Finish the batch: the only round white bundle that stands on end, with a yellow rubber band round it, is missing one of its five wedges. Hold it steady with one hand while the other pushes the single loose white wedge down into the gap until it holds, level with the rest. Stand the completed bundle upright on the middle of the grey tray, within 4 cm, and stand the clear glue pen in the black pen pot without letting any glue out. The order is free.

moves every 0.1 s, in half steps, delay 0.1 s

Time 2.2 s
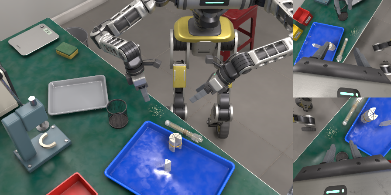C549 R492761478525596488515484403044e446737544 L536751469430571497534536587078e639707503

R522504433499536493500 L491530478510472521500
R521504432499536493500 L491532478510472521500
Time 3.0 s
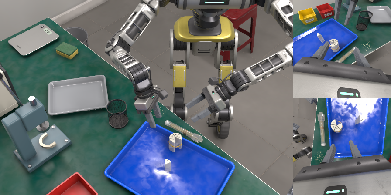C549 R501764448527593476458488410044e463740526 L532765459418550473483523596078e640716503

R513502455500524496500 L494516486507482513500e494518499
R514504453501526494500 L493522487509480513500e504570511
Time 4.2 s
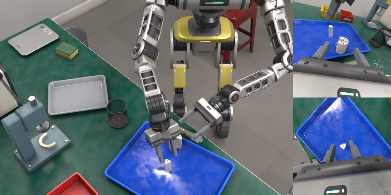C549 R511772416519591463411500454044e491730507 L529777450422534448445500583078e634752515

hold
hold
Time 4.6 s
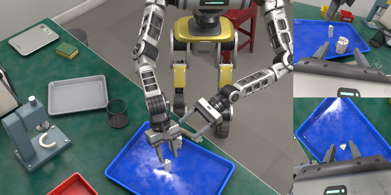C549 R511773416519591462411500454044e491730507 L529777450422534448445500583073e634752515

R501552503 L458540477
R500542500 L459536475
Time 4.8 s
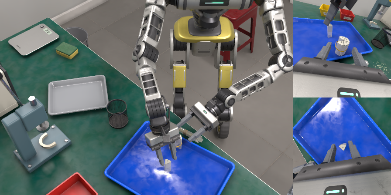C549 R511778416519591463412500453040e491732508 L525782447422534448445500583066e630753515

R500524500 L462526477500500500500
R500508500 L470520480
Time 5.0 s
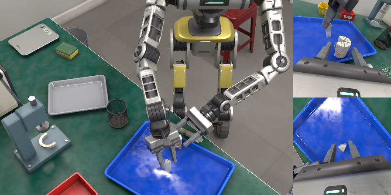C549 R511783416519591463412500453040e492734508 L520785445421534448445500584066e623752513

L482510487
hold
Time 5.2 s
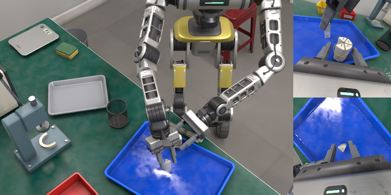C549 R511783416520591463412500453040e493734508 L517787443421534448445500584066e618750511

hold
R500498500500500500482 L502500501500500500481
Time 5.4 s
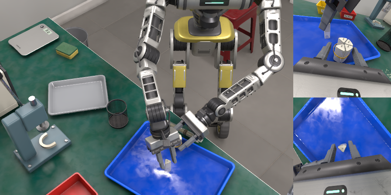C549 R511783416519591463412500453040e492734508 L517787442421534448445500584066e617749511

hold
R500500500
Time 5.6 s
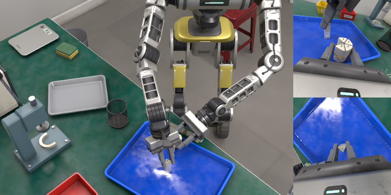C549 R511783416519591463412500453024e492734508 L517787443421534448445500584050e617749511

hold
L500500500500500500496
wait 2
R499476502
R502450505
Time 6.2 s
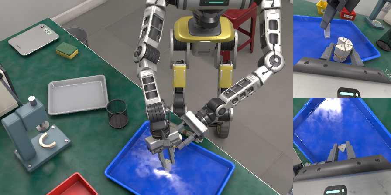C549 R511783416519591463412500453024e492734508 L517787443421534448445500584050e617749511

R506430510
R511422519
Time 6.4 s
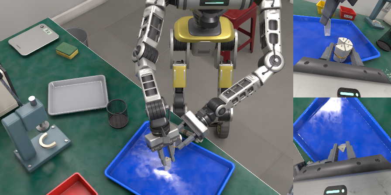C549 R511778417519591463412500453024e491733509 L517787443421534448445500584050e617749511

R519432538e470512514
R527452558501502498500e470532521
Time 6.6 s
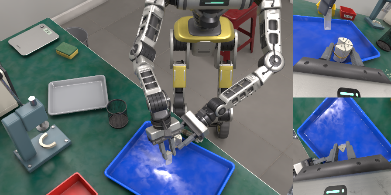C549 R513769419519591462412499453024e488732509 L517787443421534448445500584050e617749511

R532478570
R534496571
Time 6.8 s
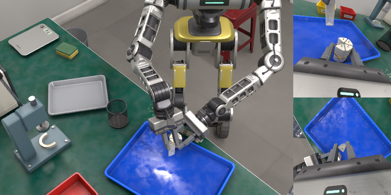C549 R515763425519591462411500454024e484736511 L517787443421534448445500584050e617749511

R529506559
R520508541
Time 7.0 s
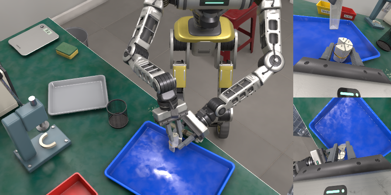C549 R519762432519590462411500454024e481740514 L517787443421534448445500584050e617749511

R512506521
hold
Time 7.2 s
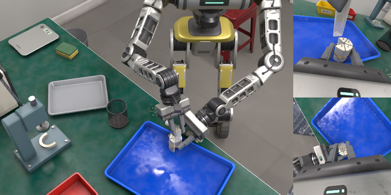C549 R521763437519590462411500454024e479743516 L517787443421534448445500584050e617749511

hold
hold
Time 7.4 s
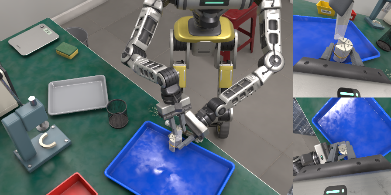C549 R522763438519591462411500454024e479743517 L517787443421534448445500584050e617749511

R502508501
R502518501500502500500
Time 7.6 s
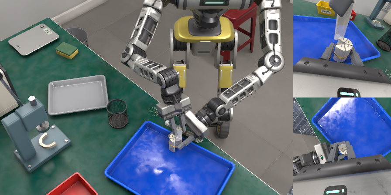C549 R522763438520591462411500454024e479743517 L517787443421534448445500584050e617749511

R500522500
R500516500
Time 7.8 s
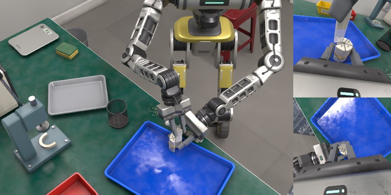C549 R522766438519591462411500455024e479744517 L517787443421534448445500584050e617749511

R497510501
R498506504
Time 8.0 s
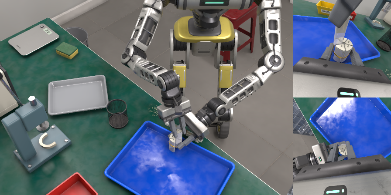C549 R522767438519591462411500455024e479745518 L517787443421534448445500584050e617749511

R498506504
R499510502
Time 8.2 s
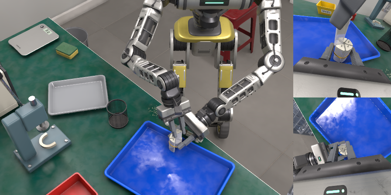C549 R522768439519591462411500455024e479745518 L517787443421534448445500584050e617749511

R499516502
R500522500
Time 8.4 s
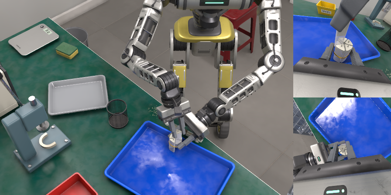C549 R522769439519591462411500455024e479746518 L517787443421534448445500584050e617749511

R500528500
R500532500
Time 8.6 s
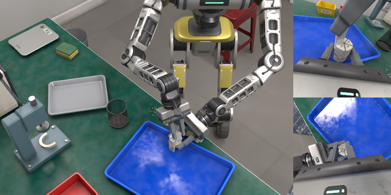C549 R522772439519591462411500455024e479746519 L517787443421534448445500584050e617749511

R500530500
R500526500
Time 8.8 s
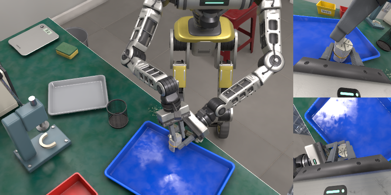C549 R522775439519591462411500455024e479748520 L517787443421534448445500584050e617749511

R500516500
hold
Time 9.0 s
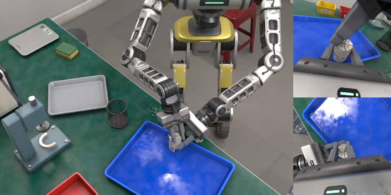C549 R522778439519591462411500455024e479749521 L517787443421534448445500584050e617749511

hold
hold
R500500500500500500507
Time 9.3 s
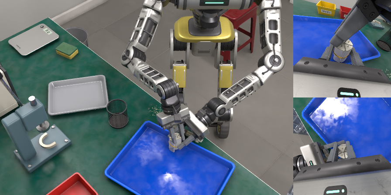C549 R522778439519591462411500455024e479749521 L517787443421534448445500584050e617749511

hold
hold
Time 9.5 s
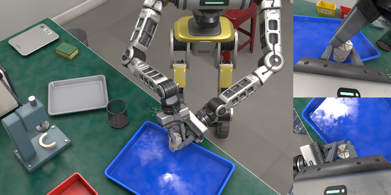C549 R522778439519591462411500455031e479749521 L517787443421534448445500584050e617749511

hold
R500494500505500503500
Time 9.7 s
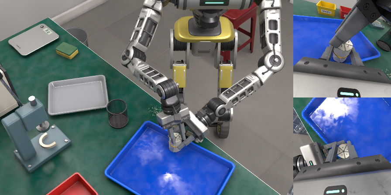C549 R522778439519591462411500455031e479749521 L517787443421534448445500584050e617749511

R500482500514500507500
R501480498521500511500
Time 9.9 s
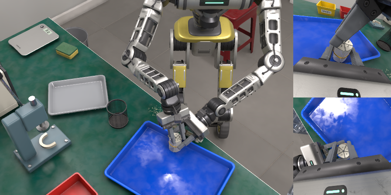C549 R521777439518592465411500455031e479748520 L517787443421534448445500584050e617749511

R502492496529500514500
R502502496531498518469
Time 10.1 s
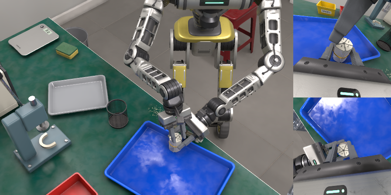C549 R522775438514595474411500455031e482744516 L517787443421534448445500584050e617749511

R503504495531498518500
R502504496529500514500
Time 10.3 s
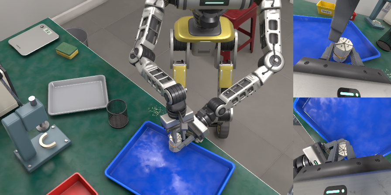C549 R522776438507599486411500454008e488739512 L517787443421534448445500584050e617749511

R503502499521500511500
R500504500514500507500
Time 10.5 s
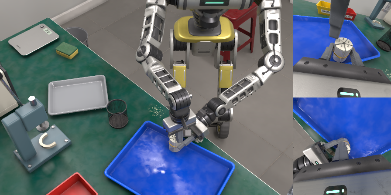C549 R522776438502600496411500454000e495733508 L517787443421534448445500584050e617749511

R500508500
R500512500
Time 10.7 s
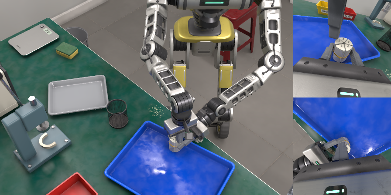C549 R522777438500600501411501454000e499729506 L517787443421534448445500584050e617749511

R498516499
R498518499
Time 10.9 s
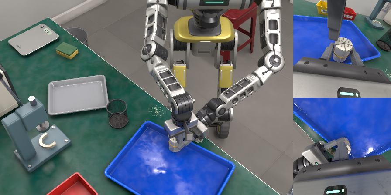C549 R522778438500600501411500454000e500730506 L517787443421534448445500584050e617749511

R500522500
R500524500
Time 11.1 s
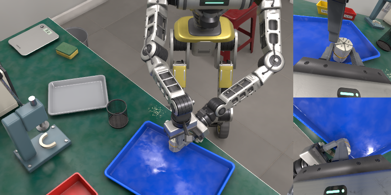C549 R522780437500600500411500454000e500730506 L517787443421534448445500584050e617749511

R499530502
R499536502
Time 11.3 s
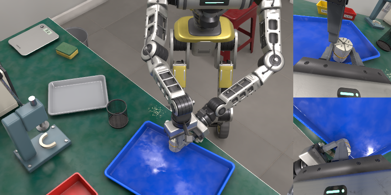C549 R522780437500600500411500454000e500730506 L517787443422534448445500583050e617749511

R499540502
R499542502
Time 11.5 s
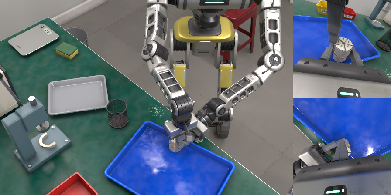C549 R522780437500600499411500454000e501730506 L517787443422534448445500583050e617749511

hold
hold
R499520502
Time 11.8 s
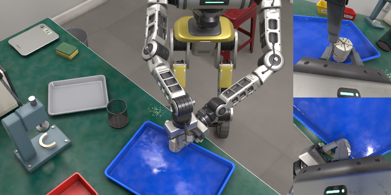C549 R522780437500600500411500454000e501730506 L517787443422534448445500583050e617749511

R499500502 L498500499500500500516
R499484502 L500500500500500500500
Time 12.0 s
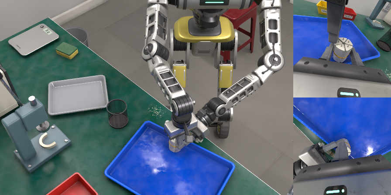C549 R522780437500600500411500454000e501730506 L517787443422534448445500583050e617749511

R499472502498500499500
R496476507
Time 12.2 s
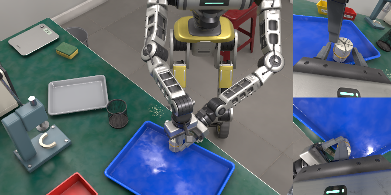C549 R522779438500600501411500454000e500730506 L517787443422534448445500583066e617750511

R492492516500500500540e479520510 L504500502
R485498526500500500540 L521494513
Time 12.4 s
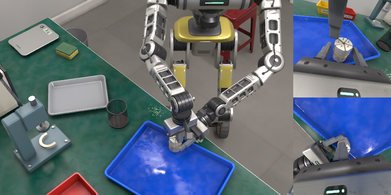C549 R522776438500600500411500454000e498730506 L517787443422534448445500583066e617749511

R482498531500500500540 L542484528
R489502521500500500524 L562476542e583522526
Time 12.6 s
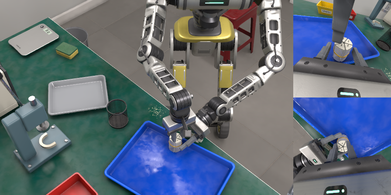C549 R520776441500600500411500454040e495733508 L519787444422534448445500583066e620751512

R496508507 L572470547e592514530
R502526501 L578464550
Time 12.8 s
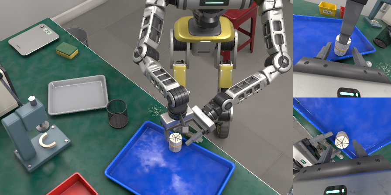C549 R519776444500600500411500454064e492736509 L525784448422534448445500583066e629754515

R500546500 L575458551
R500552500 L573456550
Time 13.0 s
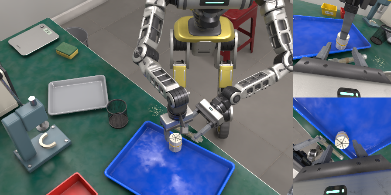C549 R519778444500600500411500454064e492736510 L534780454422534448445500583066e639755519

R500544500 L573456550
R500524500 L575456551
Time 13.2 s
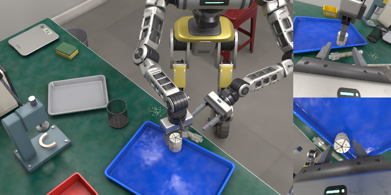C549 R519784444500600500411500454064e492738510 L542775459422534448445500583066e648754523

L574454548e581462534
L570456548
